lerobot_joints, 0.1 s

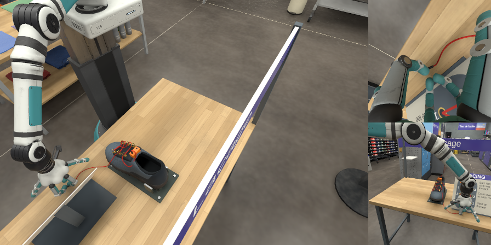R joints 55 84 50 4 44 -51, 462 -559 24, 7 -1 -100, 99 -12 7, 14, tips 0 -15 132, 113 -37 129, 9 12 132, -9 12 133, -113 -36 129. Torso joints 859. Base. Camera 1028 -482 849, -39 46 -80, 76 65 0
{"j1.pos": 55.3, "j2.pos": 83.8, "j3.pos": 49.7, "j4.pos": 4.0, "j5.pos": 44.0, "j6.pos": -51.2, "grip.pos": 9, "thumb_x.pos": 0.0, "thumb_y.pos": -14.9, "thumb_z.pos": 132.4, "index_x.pos": 112.8, "index_y.pos": -36.6, "index_z.pos": 128.8, "middle_x.pos": 8.8, "middle_y.pos": 12.1, "middle_z.pos": 132.4, "ring_x.pos": -9.0, "ring_y.pos": 12.4, "ring_z.pos": 132.6, "little_x.pos": -112.5, "little_y.pos": -36.2, "little_z.pos": 129.2, "t1.pos": 858.8, "forward.pos": 0.0, "left.pos": 0.0, "turn_left.pos": 0.0}

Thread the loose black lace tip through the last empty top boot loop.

{"j1.pos": 55.2, "j2.pos": 84.3, "j3.pos": 50.7, "j4.pos": 5.7, "j5.pos": 41.7, "j6.pos": -52.8, "grip.pos": 9, "thumb_x.pos": 0.0, "thumb_y.pos": -14.9, "thumb_z.pos": 132.3, "index_x.pos": 112.9, "index_y.pos": -36.7, "index_z.pos": 128.3, "middle_x.pos": 9.0, "middle_y.pos": 12.6, "middle_z.pos": 132.9, "ring_x.pos": -9.0, "ring_y.pos": 12.5, "ring_z.pos": 132.5, "little_x.pos": -112.6, "little_y.pos": -36.2, "little_z.pos": 129.1, "t1.pos": 858.8, "forward.pos": 0.0, "left.pos": -0.1, "turn_left.pos": 0.0}
